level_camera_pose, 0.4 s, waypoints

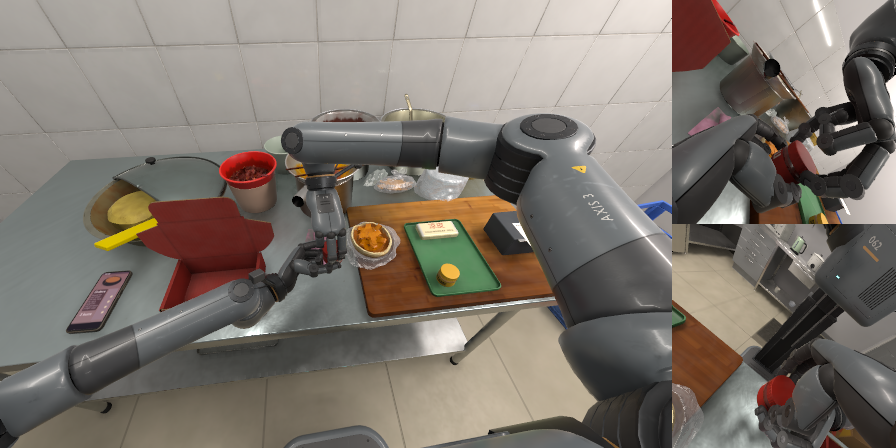R -6 451 365, -1 100 0, 17 0 -99, 38, tips 16 21 123, 26 75 125, 6 76 124, -14 43 56. L -7 487 363, 99 -1 12, 11 -13 -99, 24, tips 17 -18 123, 26 -73 125, 6 -44 64, -13 -42 57. Base. Head -8 46. Camera 628, 0 72 69, 100 0 0
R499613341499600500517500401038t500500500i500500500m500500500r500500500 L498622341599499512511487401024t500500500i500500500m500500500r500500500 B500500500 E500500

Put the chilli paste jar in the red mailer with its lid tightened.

R499613342498600500494499400023t504525494i499487497m500485495r500499501 L498622341599499512511488401009t504472493i498529490r500501500
